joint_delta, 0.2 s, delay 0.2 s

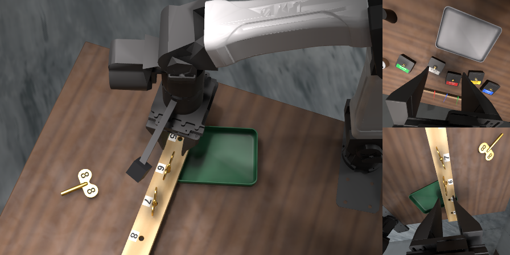R joints 9 6 103 70 91 106, 363 -211 900, 2 -2 -100, 99 -12 2, 28. L joints 0 28 72 83 87 -4, 399 296 910, -6 -4 -100, 6 100 -5, 75. Camera 268 144 1795, 8 -40 -91, -98 -19 0

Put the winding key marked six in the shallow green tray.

R499505532462486501500
